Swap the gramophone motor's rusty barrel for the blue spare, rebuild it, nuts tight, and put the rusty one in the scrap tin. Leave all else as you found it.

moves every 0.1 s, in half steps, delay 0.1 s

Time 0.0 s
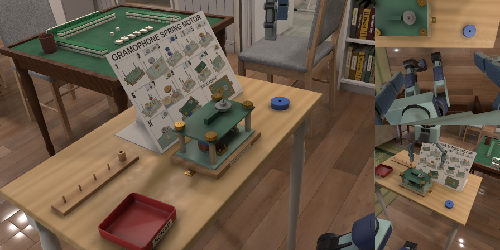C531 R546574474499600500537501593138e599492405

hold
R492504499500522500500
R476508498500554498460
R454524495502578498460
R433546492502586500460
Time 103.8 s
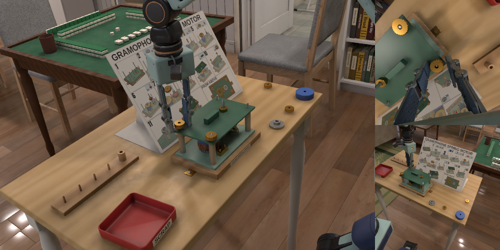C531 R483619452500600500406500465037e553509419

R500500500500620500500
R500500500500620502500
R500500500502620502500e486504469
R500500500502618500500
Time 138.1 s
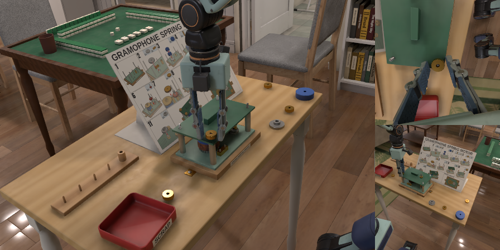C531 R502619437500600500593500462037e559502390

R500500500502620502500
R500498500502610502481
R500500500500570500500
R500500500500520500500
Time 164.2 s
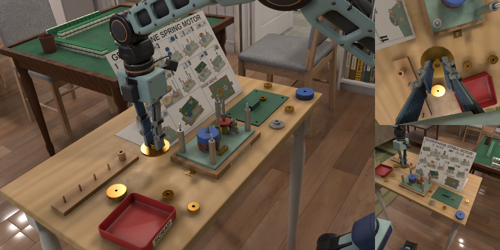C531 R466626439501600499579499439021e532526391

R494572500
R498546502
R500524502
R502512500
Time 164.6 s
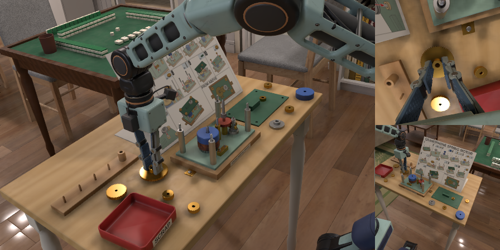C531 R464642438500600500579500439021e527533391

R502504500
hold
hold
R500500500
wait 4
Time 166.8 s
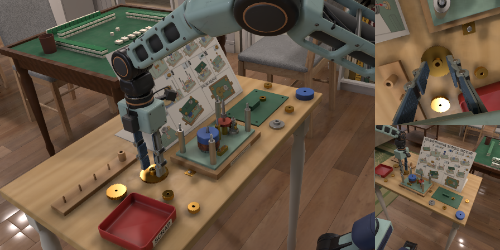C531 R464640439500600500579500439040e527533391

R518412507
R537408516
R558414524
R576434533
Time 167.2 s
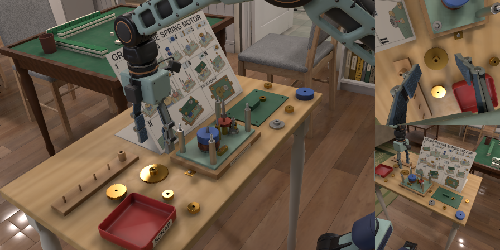C531 R470622441499600500579501439075e534523390

R587452538
R595476542
R597496542
R582520535
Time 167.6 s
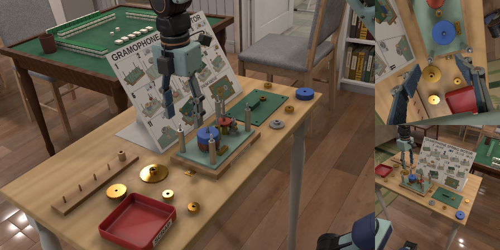C531 R489613450499600500580501439075e547511393

R558536526
R529550514e482512505
R510554505
R502554500500502498500
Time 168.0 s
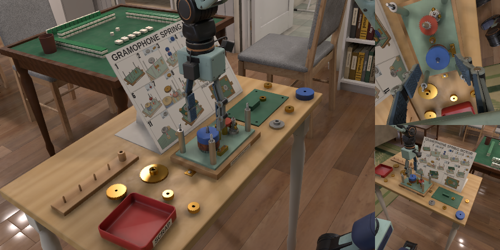C531 R500622454499600500579501439075e550508395

R500546500
R500526500
R500508500
hold
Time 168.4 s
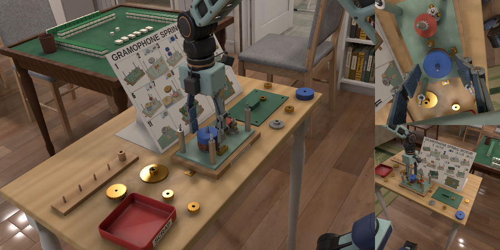C531 R500630454500600500579500439075e545512396

hold
R500500500500498500475
hold
R500500500500500500500
hold
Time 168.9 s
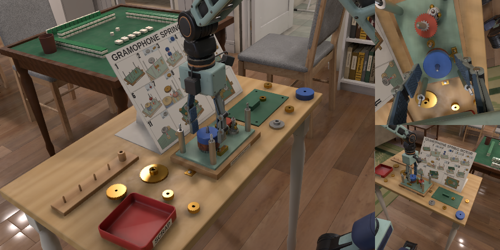C531 R500630454500600500579500439070e545512396

hold
hold
R498500500500500500492
hold
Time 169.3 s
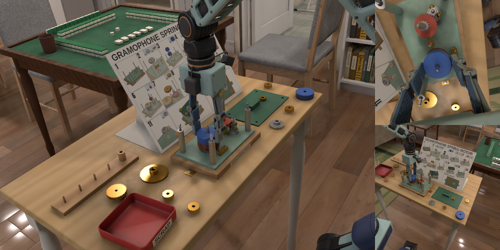C531 R500630454500600500579500439057e545512396

hold
R500480500
R500458500
R498442498
R498436494
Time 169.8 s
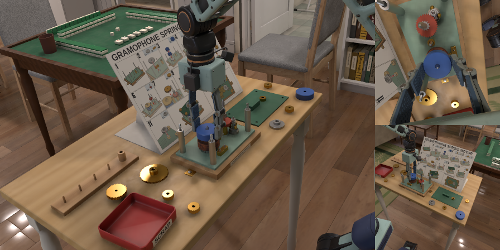C531 R500626454500600500579500439057e547510396

R490436475
R483442453
R473464426
R466488408
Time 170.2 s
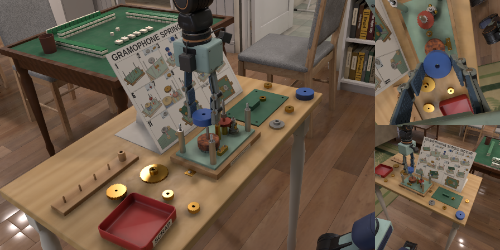C531 R498612449500600500579500439057e554505392

R464522406
R468552418
R478576437e470528466
R485590453
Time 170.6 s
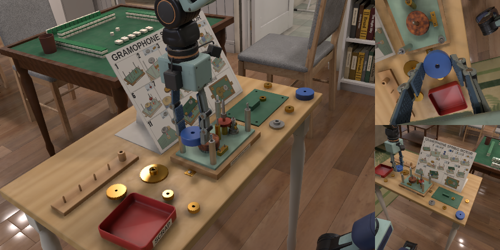C531 R491616430501600500579500439057e554506384

R490596473500500502500
R495594486
R500572494
R500546500
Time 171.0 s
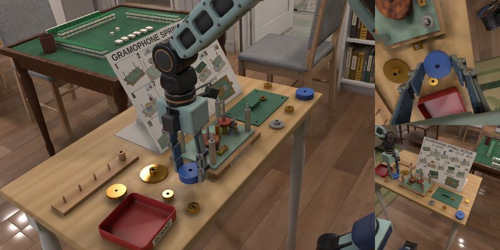C531 R488637423501600500579500439057e545514380

R500524502
R500510502
R500504500
hold
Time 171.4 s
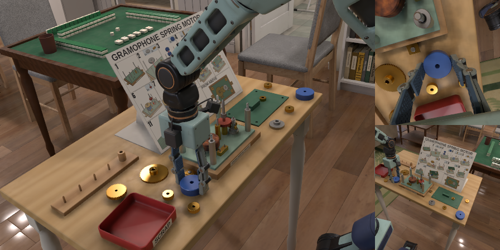C531 R488643422500600500579500439057e541517381

hold
R500500500
hold
hold
hold
R500498500
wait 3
R500500500500500500518
hold
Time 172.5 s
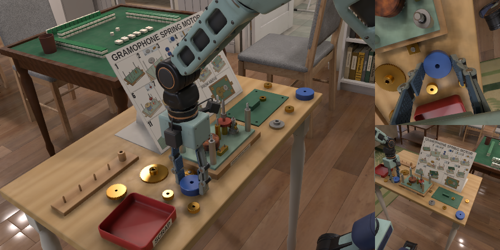C531 R488643422500600500579500439057e541517381

hold
hold
hold
hold
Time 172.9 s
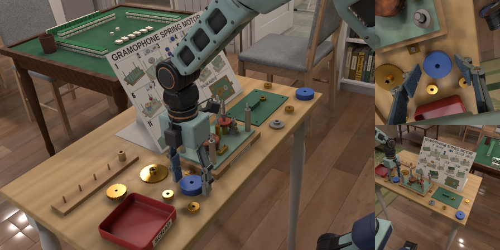C531 R488643422500600500579500439075e541517381

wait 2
R500484500
R500466500
R502440504
R505422510
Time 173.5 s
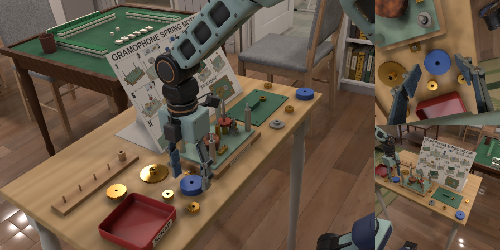C531 R488638422500600500579500439075e543515381

R508414526
R515418541
R522430563
R527448576
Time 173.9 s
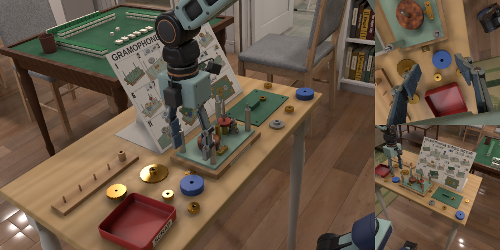C531 R491620429499600500579501439075e552508383

R532472588
R534490590
R529510578
R522524561
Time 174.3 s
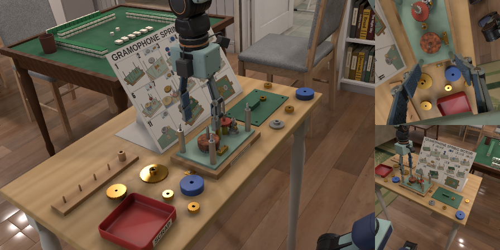C531 R497615448500600500579500439075e554506392

R512538533
R505546512e472520502
R500552502e470522498
R500552500e474520504
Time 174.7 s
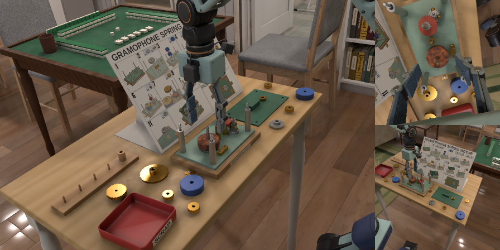C531 R500624454500600500579500439075e549509396

R500546500
R500540500
R500522498500500500500
hold
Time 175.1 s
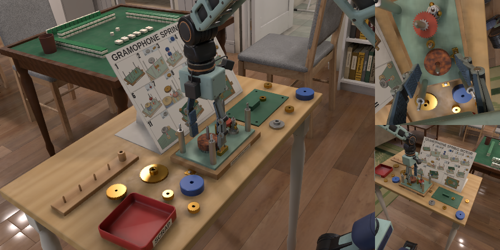C531 R500633454500600500579500439075e544513397

R500500500
hold
R500500500500500500475
hold
hold
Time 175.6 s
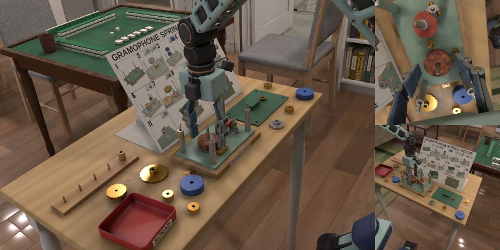C531 R499633454500600500579500439074e543513397

hold
hold
hold
R500500500500500500492
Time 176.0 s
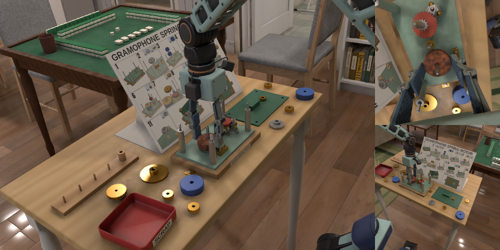C531 R500633454500600500579500439057e543513397

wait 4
R500482500
R500462500
R500444500
R498438500
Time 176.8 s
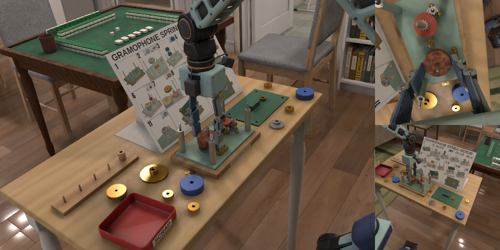C531 R500629454500600500579500439057e545512396

R498436500
R498444498
R489460485
R478478467500498500500
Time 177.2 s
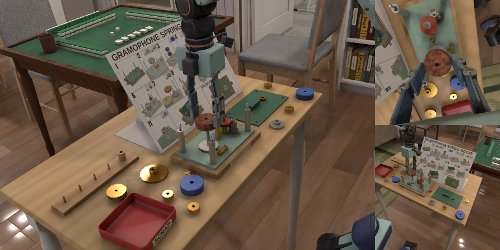C531 R499616454500600500579500439057e551507395

R460492445500496500500
R447500427500496500500
R440508418500496500500
R440512414500496500500
